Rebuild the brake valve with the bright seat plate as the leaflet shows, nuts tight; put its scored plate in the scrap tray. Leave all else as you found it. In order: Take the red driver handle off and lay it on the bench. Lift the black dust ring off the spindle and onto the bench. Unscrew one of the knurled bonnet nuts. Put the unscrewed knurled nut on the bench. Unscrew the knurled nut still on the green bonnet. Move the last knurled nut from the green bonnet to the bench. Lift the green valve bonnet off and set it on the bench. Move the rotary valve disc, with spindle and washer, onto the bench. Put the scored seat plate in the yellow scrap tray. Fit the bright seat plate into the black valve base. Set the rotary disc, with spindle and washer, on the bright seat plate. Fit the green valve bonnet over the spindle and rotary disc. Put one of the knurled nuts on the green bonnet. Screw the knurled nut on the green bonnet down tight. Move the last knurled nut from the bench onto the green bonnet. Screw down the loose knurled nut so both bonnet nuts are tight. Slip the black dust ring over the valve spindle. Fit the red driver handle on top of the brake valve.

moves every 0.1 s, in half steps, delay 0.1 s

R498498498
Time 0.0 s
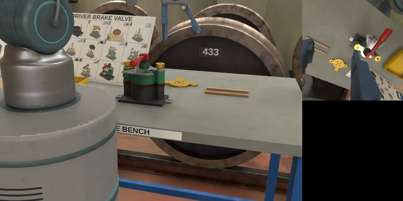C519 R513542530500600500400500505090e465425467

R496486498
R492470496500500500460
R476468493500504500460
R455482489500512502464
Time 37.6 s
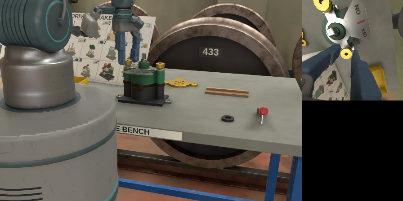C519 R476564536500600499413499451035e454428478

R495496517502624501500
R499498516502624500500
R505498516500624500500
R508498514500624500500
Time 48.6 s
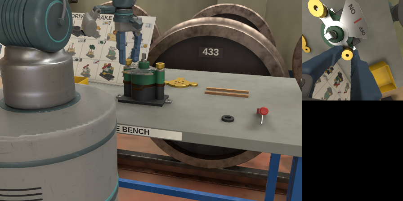C519 R477564536499600500416499445028e455428478

R511494494500380497500
R510492496501398497500
R506492498502422499500
R502494500500456500500
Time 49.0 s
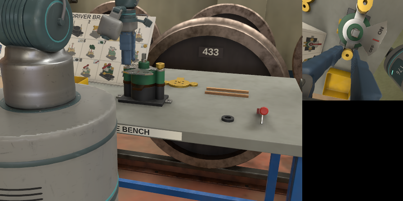C519 R479564535500600499482499402028e456428477

hold
hold
hold
R498476500
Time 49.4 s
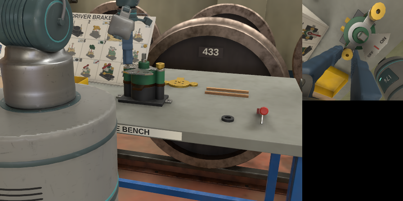C519 R480563535500600499502499400028e456428477

R498458500
R494446498
R490454496500504500500
R486472498500514500500
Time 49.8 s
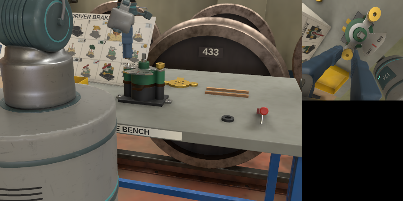C519 R479557535500600499502499400028e454425473

R480494500500530500500
R464514499500552500500
R448526498500568500500
R438530497502578500500
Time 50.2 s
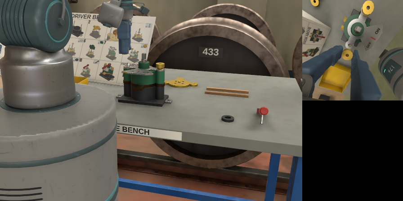C519 R475555535500600499482499402028e452424472

R436530498503582501500
R434530497503584501500
R434532497501584502500
R435532498501584501500
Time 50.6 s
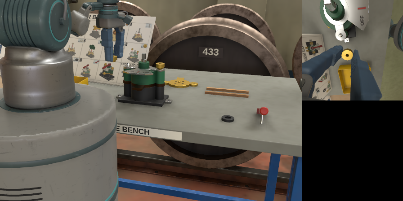C519 R463562535501600500432500427028e448425475

R436532497502586501500
R435532497502586501500
R439532498501584503500
R447532498502578502500
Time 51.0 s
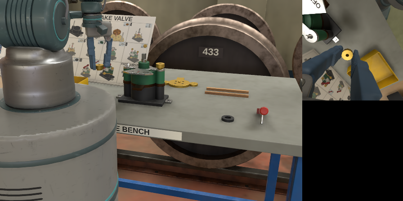C519 R450569535501600500402501479028e443427480

R458536497500570502500
R470558498500544500500
R479582498500518500500
R489586499
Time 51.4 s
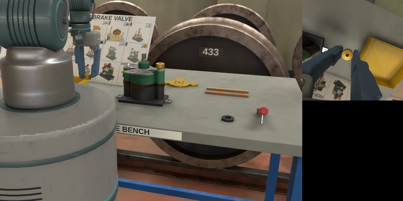C519 R441578535501600499403501525028e439431487

R495570497502500501500
R499548496
R501532496
R501516498
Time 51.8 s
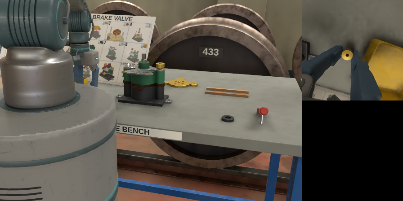C519 R440593535500600499404500526028e439441499

hold
hold
R500500500500500500510
R500500500500500500508
hold
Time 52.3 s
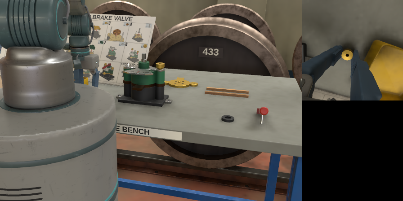C519 R440595534500600500404500526028e439442500

R499500498
hold
hold
R499486498
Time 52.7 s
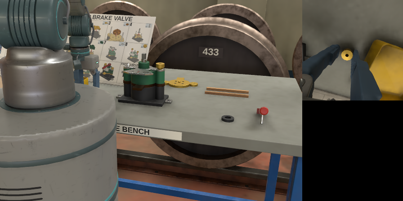C519 R440596535500600500404500526036e439442500

R498468499
R498442499
R498414499
R502394499
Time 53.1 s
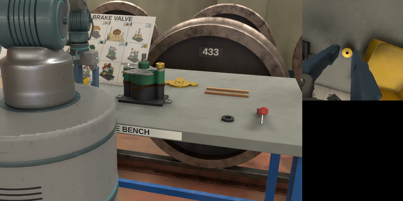C519 R439590535500600500404500526036e438438496

R510386499
R522398498500512500500
R535420499498530501500
R551444497498552501500
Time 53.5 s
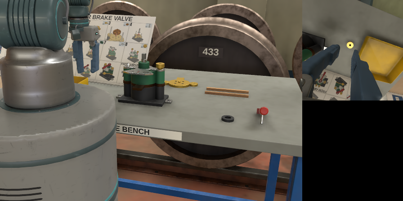C519 R441569535500600500404500528036e439427480

R567462496498572501500
R580468494499586498500
R588470494499588498500
R589470496501588499500
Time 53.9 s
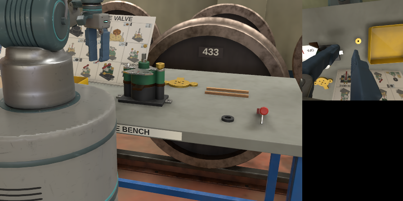C519 R453560534500600499427500568036e444424473

R591470494501588498500
R591470496501588498500
R591472495499588497500
R591472495498588498500
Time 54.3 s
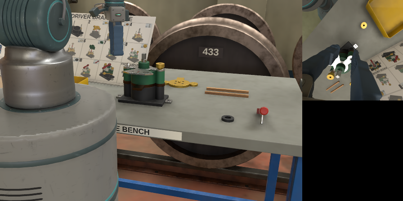C519 R469555534499600500473500596036e450423470

R590472495500588498500
R590470493500588498500
R590470493499588498500
R588470495499586498500
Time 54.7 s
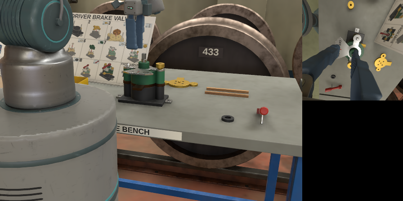C519 R490549533499600500542501591036e457424468

R584472497501584497500
R570482496500572497500
R547494497500550497500
R525518497499528497500
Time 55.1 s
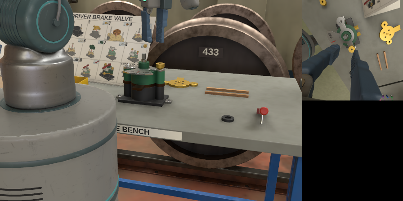C519 R507544532499600500585501553036e463425468

R513546498
R505560498500502500500
R501556498500500500500
R497536497
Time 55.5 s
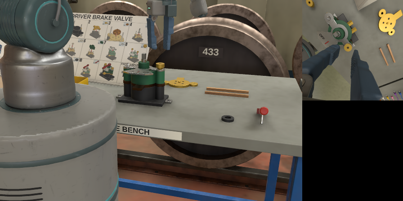C519 R511552532499600500591501542036e468428472

R495516498
hold
hold
R499498497
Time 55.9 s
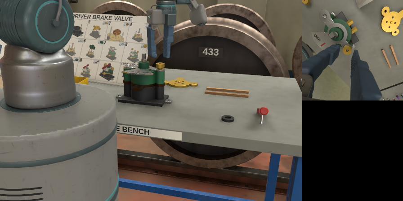C519 R511557532500600500591501541036e469430474

R499500497
R501516498
R501532498
R499538497
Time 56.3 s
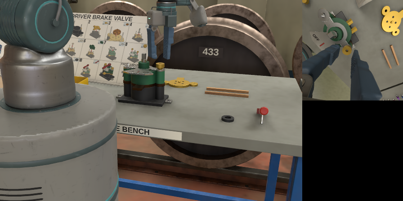C519 R511559532500600500591501541036e470430475

R497532497
R495518496
R493506497501500498480
R495498498
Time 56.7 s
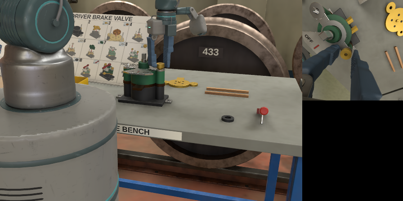C519 R511565532500600500591501541036e472433478

hold
hold
hold
hold
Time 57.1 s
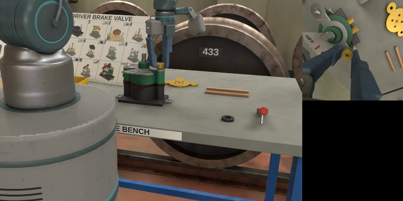C519 R510566532500600500591500541028e472433478

R500496500502496501500
R499496502502474501500
R496498505500448500500
R493498505500416500500
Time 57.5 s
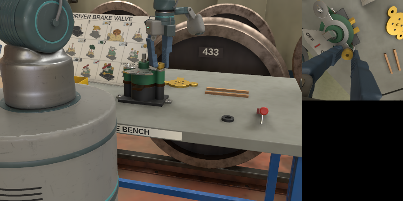C519 R510566532500600500588500547028e471433478

R491496506500396500500
R489496506500384500500
R488496504500382500500
R487496501500382500500
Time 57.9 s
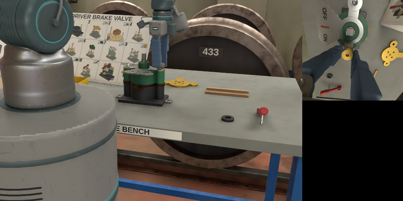C519 R508565534500600500531500595028e471433478

R487496499500382500500
R488496496500382500500
R489496494500382500500
R491496490500382500500
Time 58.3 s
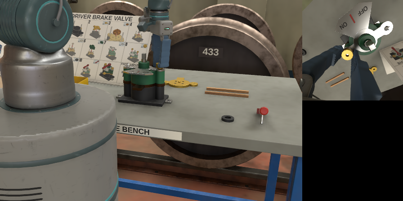C519 R505565533500600500452500588028e469432478

R492496490498380499500
R496496487499380499500
R499496487499382498500
R502496487499382498500
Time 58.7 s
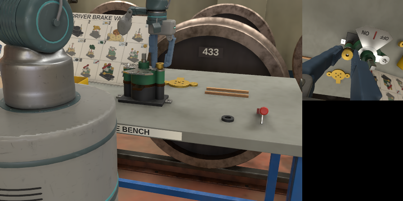C519 R504565531499600500403499524028e468431477

R504496485500382498500
R507496486500382498500
R510496488499382498500
R512496490499382497500
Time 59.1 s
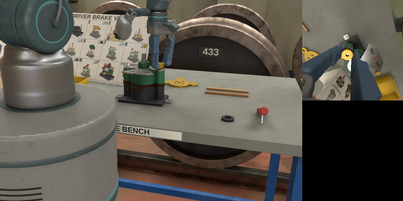C519 R504565528499600500416499445028e469430476

R513496493500382497500
R515496496500382497500
R515496499501382497500
R515496502501382498500
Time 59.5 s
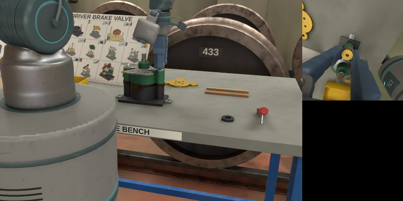C519 R507565527499600499484499401028e470431475

R514496503502386498500
R511496506502404498500
R509496505503426499510
R505496503501458498506
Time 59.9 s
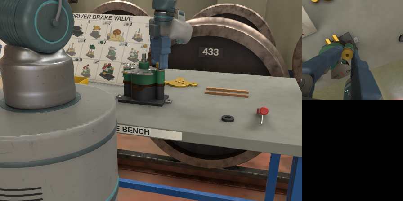C519 R509565527499600499548499412028e471431475

hold
hold
R497498497503504500500
R495496493503526500500
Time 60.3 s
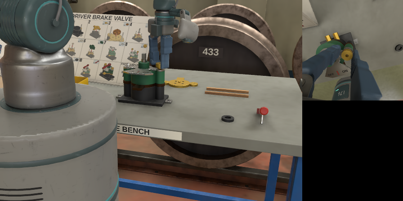C519 R510565528500600499563499423034e471431476

R493496489501556498500
R490494490500588500500
R484496491500610500500
R480498495500622500500
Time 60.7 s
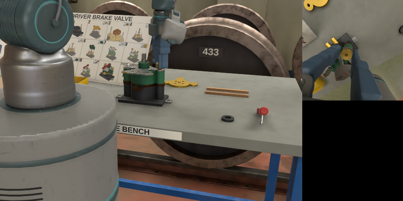C519 R509565526500600500524500403034e470430474

R478498499500624500500
R478496506500624502500
R482496510501626502500
R486498512500626500500
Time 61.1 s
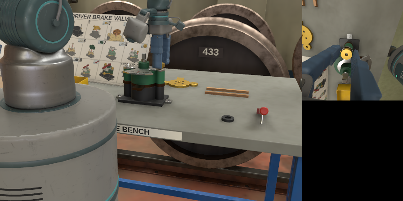C519 R505565527500600500441500419034e468430474

R488498514500624500500
R491498516502624501500
R495496517502624501500
R499498516502624500500
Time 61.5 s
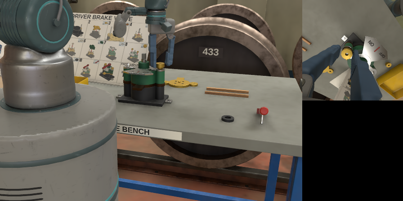C519 R503565530500600499400500494034e468430476

R503498516502624500500
R508498514502624499500
R511496512500624500500
R515496508500624500500
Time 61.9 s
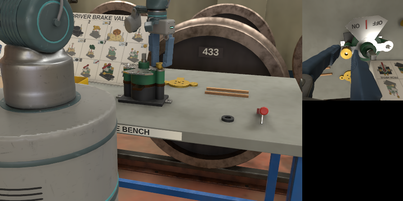C519 R504565534500600500431500573034e468432478

R516498505500626500500
R515498500503626499500
R515496497502624498500
R516496492500624498500
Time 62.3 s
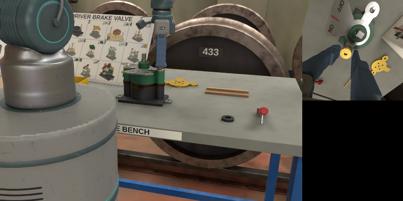C519 R508565535499600500513500599034e470433479

R516496488500624500500
R513498485500624500500
R509498482502624499500
R502498481500624500500
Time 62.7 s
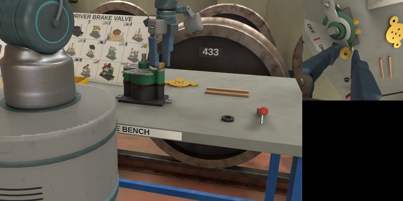C519 R511565533499600500584500554034e472433478

R498498481500620500500
R496498485498602500500
R492500488498578498482
R493500493500544500500
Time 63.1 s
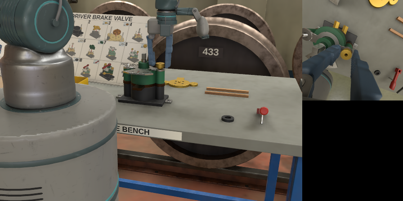C519 R511565530500600500599500486034e472432476

R495498497500516500500
hold
hold
hold
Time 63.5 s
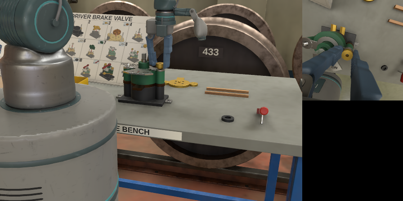C519 R511565529500600500594500466028e471432476

R501498502500472500500
R499498504500442500500
R498498509500410500500
R498498511500390500500
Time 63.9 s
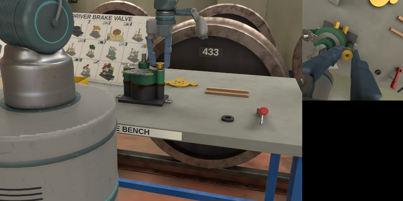C519 R511565530500600500600500492028e471432477

R494498512500378500500
R492498510500374500500
R490498508500374500500
R488498506500374500500
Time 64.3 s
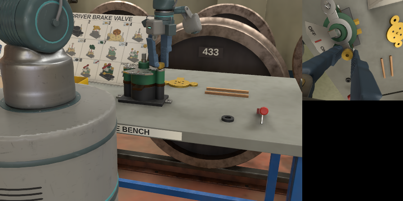C519 R510565533500600500572500569028e471433478

R487498503500374500500
R487496500500374500500
R487496497500374500500
R488496495500374500500
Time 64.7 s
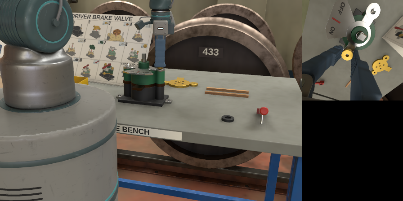C519 R507565534500600500504500600028e470433478

R489496492500374500500
R491496490498374499500
R494496488498374499500
R496496487499374499500
